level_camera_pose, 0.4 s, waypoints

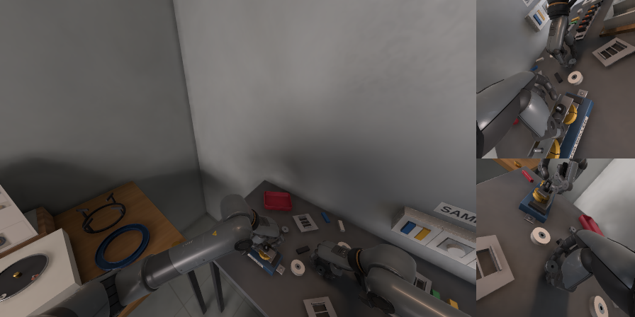R 282 603 252, 0 100 1, -60 -1 80, 10, tips 17 28 123, 25 64 124, 6 45 63, -14 43 57. L 96 545 297, 1 100 0, -97 1 -26, 14, tips 17 -26 107, 26 -68 109, 6 -44 75, -13 -40 67. Base. Camera 620, 0 54 84, 100 0 0
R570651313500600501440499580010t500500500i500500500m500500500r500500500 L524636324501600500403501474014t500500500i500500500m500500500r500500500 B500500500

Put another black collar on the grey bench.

R570651313500600501440499580000t505522493i498479492 L524641324501600500403501474014i500501500
